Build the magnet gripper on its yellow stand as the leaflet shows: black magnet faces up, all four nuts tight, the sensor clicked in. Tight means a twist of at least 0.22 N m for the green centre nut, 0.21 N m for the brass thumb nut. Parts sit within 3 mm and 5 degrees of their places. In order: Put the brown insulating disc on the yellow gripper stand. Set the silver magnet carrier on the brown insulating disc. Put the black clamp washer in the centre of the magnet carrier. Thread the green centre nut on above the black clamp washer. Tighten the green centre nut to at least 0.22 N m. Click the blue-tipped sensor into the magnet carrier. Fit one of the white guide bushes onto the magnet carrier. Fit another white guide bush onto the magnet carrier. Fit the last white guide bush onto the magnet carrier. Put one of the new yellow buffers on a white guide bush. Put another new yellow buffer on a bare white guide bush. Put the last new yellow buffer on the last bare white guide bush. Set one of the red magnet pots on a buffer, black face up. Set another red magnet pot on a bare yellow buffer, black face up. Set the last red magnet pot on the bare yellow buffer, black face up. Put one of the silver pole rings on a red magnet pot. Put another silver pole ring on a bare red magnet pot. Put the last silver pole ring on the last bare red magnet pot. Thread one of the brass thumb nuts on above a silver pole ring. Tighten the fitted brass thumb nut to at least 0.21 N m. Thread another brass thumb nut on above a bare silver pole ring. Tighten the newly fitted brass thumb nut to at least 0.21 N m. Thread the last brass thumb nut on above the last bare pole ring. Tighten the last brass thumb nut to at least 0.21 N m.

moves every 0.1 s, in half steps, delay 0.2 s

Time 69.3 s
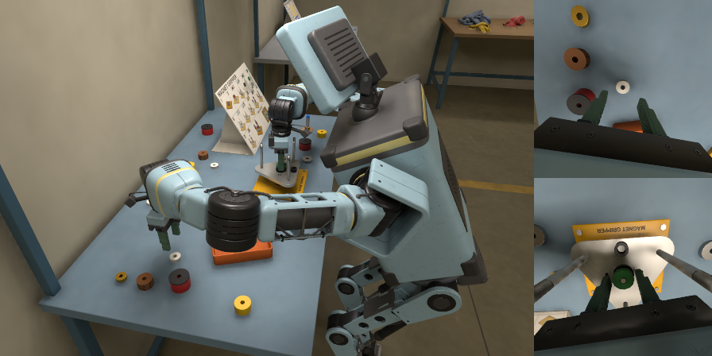C533 R508671530500600500504500400043e545626597 L430674436500600500521500598053e480607379

hold
R500500500500496500500
hold
hold
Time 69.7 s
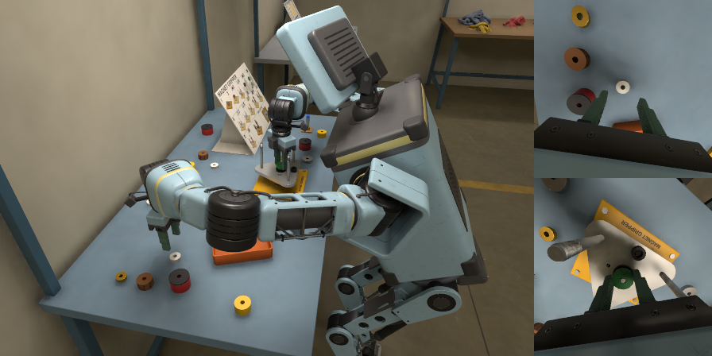C533 R508671530500600500552500415035e545626597 L430674436500600500521500598053e481607379

hold
hold
R500500500500546500500
R500500500500590500500
R500500500500606500500e502494501
